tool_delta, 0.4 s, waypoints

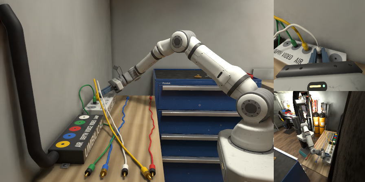R -202 308 1142, -84 43 -33, -37 0 93, 15. Camera 379, 0 25 97, 100 0 0

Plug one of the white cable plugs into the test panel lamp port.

R501499500500500500515
